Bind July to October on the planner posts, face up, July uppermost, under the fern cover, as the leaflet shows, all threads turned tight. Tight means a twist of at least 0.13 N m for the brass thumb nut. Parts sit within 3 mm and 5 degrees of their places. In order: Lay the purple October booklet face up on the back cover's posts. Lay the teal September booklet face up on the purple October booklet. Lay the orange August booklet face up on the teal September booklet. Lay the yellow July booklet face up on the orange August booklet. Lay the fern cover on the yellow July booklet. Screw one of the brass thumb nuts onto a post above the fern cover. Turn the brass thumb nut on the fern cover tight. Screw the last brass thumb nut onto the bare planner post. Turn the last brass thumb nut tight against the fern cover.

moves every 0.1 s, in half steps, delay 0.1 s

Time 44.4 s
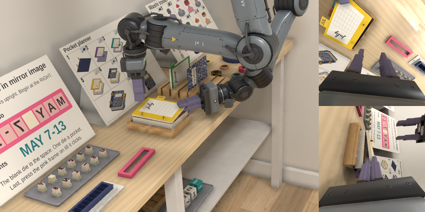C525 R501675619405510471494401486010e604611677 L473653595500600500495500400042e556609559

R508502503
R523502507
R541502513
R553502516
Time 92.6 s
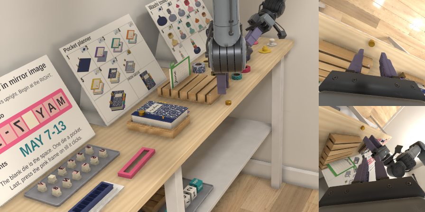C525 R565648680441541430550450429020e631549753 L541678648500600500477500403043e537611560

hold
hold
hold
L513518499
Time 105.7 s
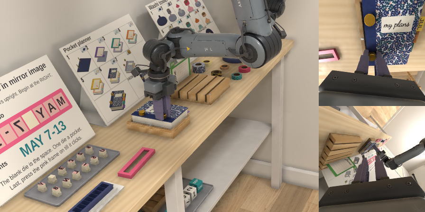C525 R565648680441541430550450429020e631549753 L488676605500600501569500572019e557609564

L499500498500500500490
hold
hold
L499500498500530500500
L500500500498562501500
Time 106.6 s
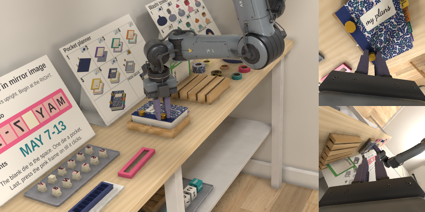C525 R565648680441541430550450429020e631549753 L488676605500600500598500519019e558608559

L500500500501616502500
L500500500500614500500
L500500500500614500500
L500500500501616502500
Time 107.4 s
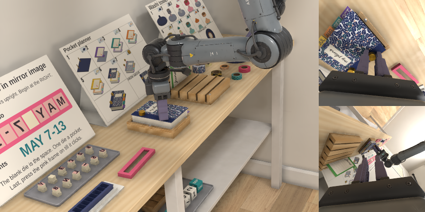C525 R565648680441541430550450429020e631549753 L489677605500600500502500400019e562606554

L498500501500612500500
L498500501500614500500
L498500501501612502500
L498500501501612502500
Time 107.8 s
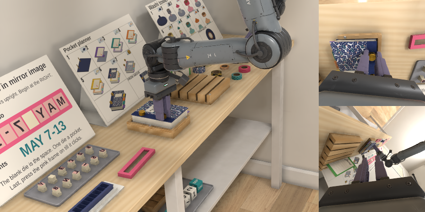C525 R565648680441541430550450429020e631549753 L488677604500600500425500434019e561606554

L498500501500612500500
L499500503500614500500
L499500503500614500500
L498500501501612502500
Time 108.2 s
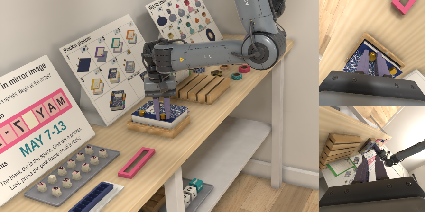C525 R565648680441541430550450429020e631549753 L488677605500600500401500515019e558607555

L500500500501612502500
L500500500500614500500
L500500500500614500500e472506495
L497500499501612502500e483502492
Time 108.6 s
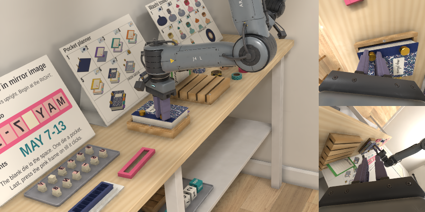C525 R565648680441541430550450429020e631549753 L488677605500600500447500585019e552609556

L499500498501612502500e496500495
L499500498501612502500e500500496
L499500498500612500500e499498494
L499500498500610500512e498498495
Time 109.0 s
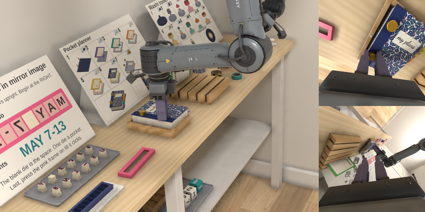C525 R565648680441541430550450429020e631549753 L488677605500600500531500595019e550609556

L499500498500590500500e498500495
L500500500500564500500e497502499
L500500500500534500500
hold
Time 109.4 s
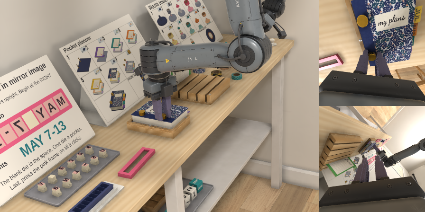C525 R565648680441541430550450429020e631549753 L488677605500600500583500555029e550609555

hold
hold
hold
hold
L500500500500472500500
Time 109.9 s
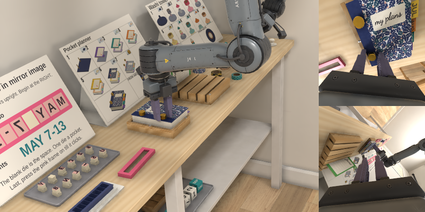C525 R565648680441541430550450429020e631549753 L488677605500600500586500551031e549609555

L500500500500440500500
L500500500500412500500
L500500500500394500500
L500500500500388500500
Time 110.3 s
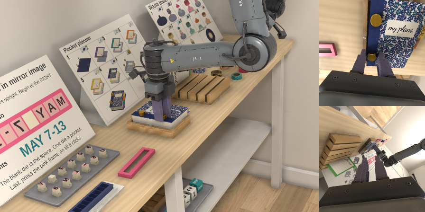C525 R565648680441541430550450429020e631549753 L488677605500600500550499587031e553609556

L500500500500388500500
L500498500498388501500
L500498500498388501500
L500500500500388500500
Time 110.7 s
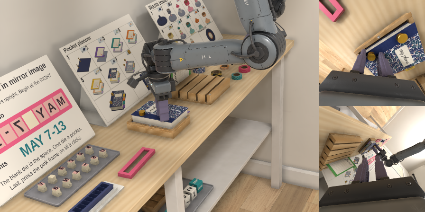C525 R565648680441541430550450429020e631549753 L488677605501600500466500594031e559607555

L500500500501388502500
L500500500500388500500
L500500500500388500500
L501500502500388500500
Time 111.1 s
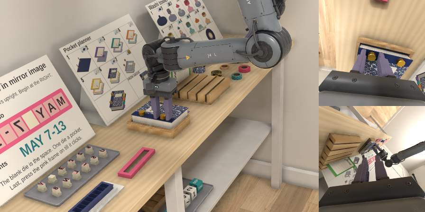C525 R565648680441541430550450429020e631549753 L488677604500600501406500535031e562606555

L500500500498388501500
L500500500500386500500
L499500498500388500500
L500500500499388498500
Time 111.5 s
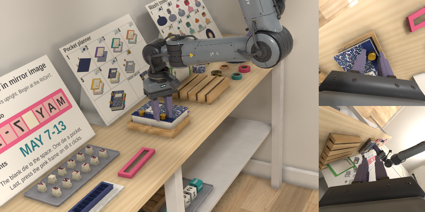C525 R565648680441541430550450429020e631549753 L488677605500600501413500451031e562606554

L498500501499388498500
L498500501500388500500
L500500500500386500500e486508517
L502500499500388500500
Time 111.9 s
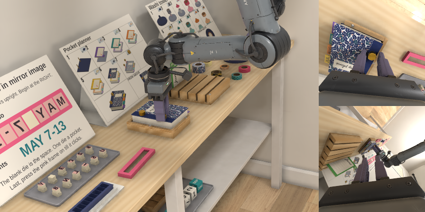C525 R565648680441541430550450429020e631549753 L488677605500600501481501402031e561607556

L501500502500388500500
L499502498499388498500
L500500500499388498500
L501500502499388498500e484506518
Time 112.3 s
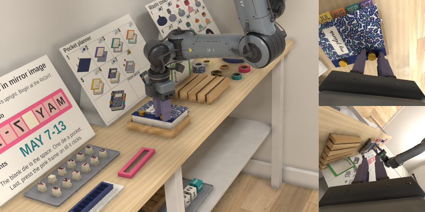C525 R565648680441541430550450429020e631549753 L488677605500600501562501422031e559608562

L500500500499386498500e492504506
L499500498500386500500e496500500
L499500498498388501500e498500496
L500500500500388500500e499500498
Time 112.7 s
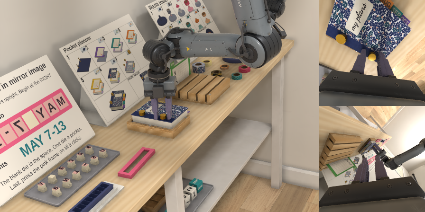C525 R565648680441541430550450429020e631549753 L488677605500600501600500497031e557609565

L500500500500390500482e500500500
L500500500500410500500e501500497
L500500500500436500500e500500500
L500500500500466500500
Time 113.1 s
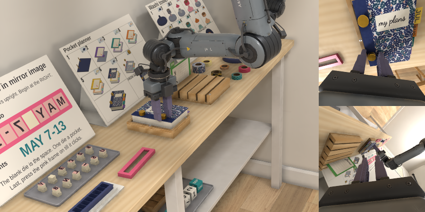C525 R565648680441541430550450429020e631549753 L488677605500600500576500565023e557609564

hold
hold
L500500500500500500500
L500500500500500500490
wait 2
L500500500500528500500
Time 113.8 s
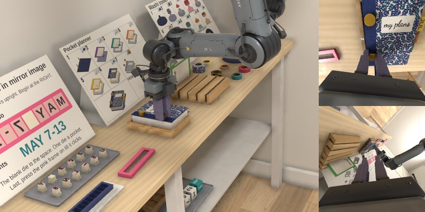C525 R565648680441541430550450429020e631549753 L488677605500600500570500572019e557609565

L500500500500560500500
L500500500500588500500
L500500500500606500500
L500500500500612500500
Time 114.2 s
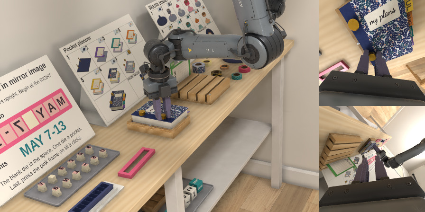C525 R565648680441541430550450429020e631549753 L488677605500600500596500529019e558609561

L500500500500614500500
L499500498500614500500
L499500498500614500500
L500500500500614500500
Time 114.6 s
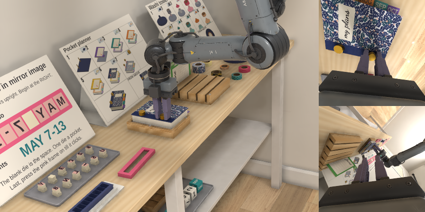C525 R565648680441541430550450429020e631549753 L488677605500600500584500446019e560607557

L500500500501614502500
L498500501501614502500
L498500501500614500500
L498500501501612502500
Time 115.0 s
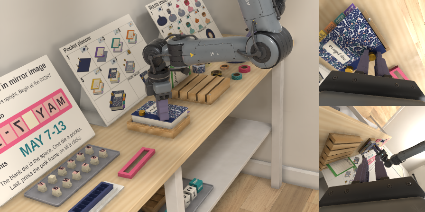C525 R565648680441541430550450429020e631549753 L489677605500600500512500401019e562606555

L498500501501612502500
L498500501501612502500
L498500501500612500500
L498500501500614500500
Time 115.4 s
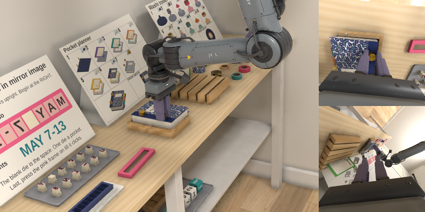C525 R565648680441541430550450429020e631549753 L489677605500600500433500426019e562606554

L498500501501614502500
L498500501501612502500
L498500501501612502500
L498500501500612500500e468510501
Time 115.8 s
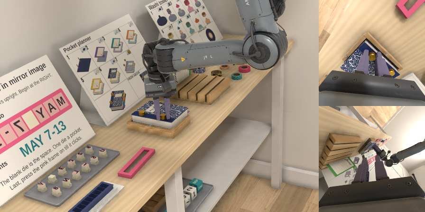C525 R565648680441541430550450429020e631549753 L488677605500600501400500504019e560607555

L498500501498612501500
L498500501501612502500
L500502500501614502500
L500500500500612500500e480504496
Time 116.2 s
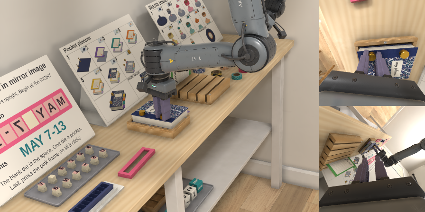C525 R565648680441541430550450429020e631549753 L488677605500600501438500579019e553609555

L500500500500612500500e496502500
L500500500500614500500e499502498
L500500500500614500500e502502499
L500500500500612500500e500502496
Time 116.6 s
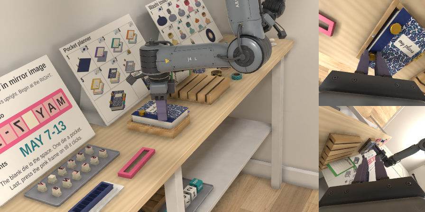C525 R565648680441541430550450429020e631549753 L488677605500600500520500598019e550609555

L500500500500610500511e498502496
L499500498501590502500e498500495
L499500498501564502500
L499500498500534500500e496500495
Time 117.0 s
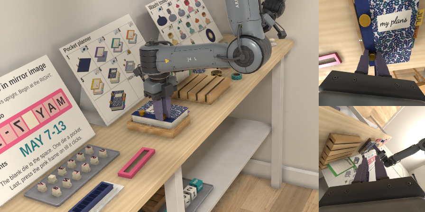C525 R565649680441541430550450429020e631549753 L488677605500600501581500559019e550609555

hold
hold
L501500502500500500500
hold
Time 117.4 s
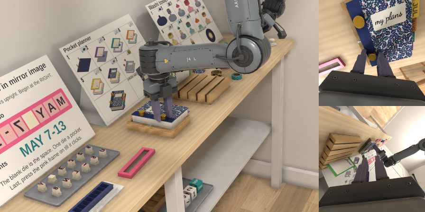C525 R565648680441541430550450429020e631549753 L488677605500600500586500551030e549609554

hold
L500500500
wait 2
L500500500500472500500
L500500500500440500500
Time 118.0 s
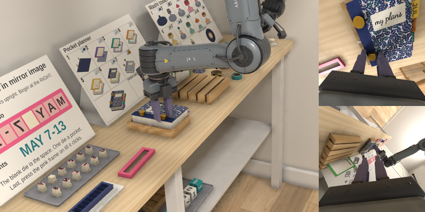C525 R565648680441541430550450429020e631549753 L488677605500600500585500553030e549609555

L500500500500412500500
L500500500500394500500
L500500500500388500500
L500500500500388500500
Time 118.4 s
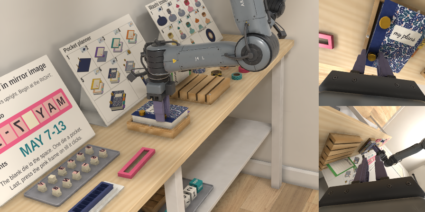C525 R565648680441541430550450429020e631549753 L488677605500600501530499595030e555608555

L500500500500388500500
L500498500498388501500
L500500500498388501500
L499500498500388500500
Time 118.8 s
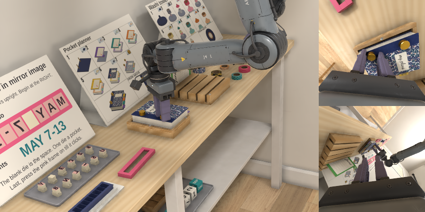C525 R565648680441541430550450429020e631549753 L488677605500600500447500585030e559607555

L499500498500388500500
L500500500500388500500
L500500500500388500500
L500500500500386500500
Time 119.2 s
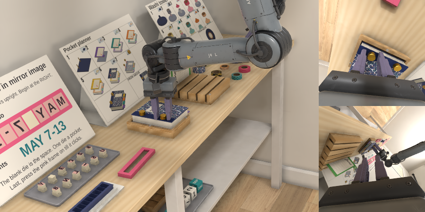C525 R565648680441541430550450429020e631549753 L488677605500600501401500514030e562606555

L501500502500388500500
L500500500498388501500
L500500500499388498500
L499500498500388500500
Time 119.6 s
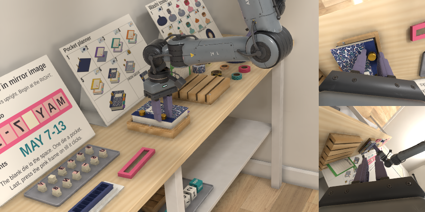C525 R565648680441541430550450429020e631549753 L488677605500600500425500434030e562606555

L499500503500386500500
L500500500500388500500e484510518
L500500500499388498500
L500500500499388498500
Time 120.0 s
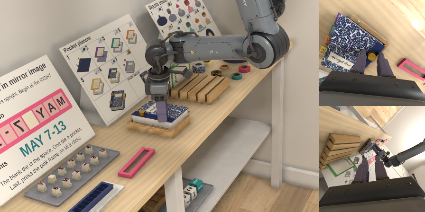C525 R565649680441541430550450429020e631549753 L488677605500600501502501400030e561607558

L499500498500386500500
L500500500500386500500
L501500502499388498500e487504519
L498500501499388498500e489502505
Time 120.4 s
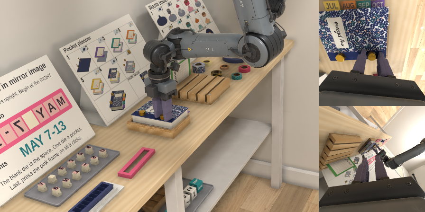C525 R565648680441541430550450429020e631549753 L488677605500600501578501437030e558609565

L499502498499388498500e495500498
L502502499500388500500e499500498
L502500499500386500500e500500500
L500500500500390500469e499498498
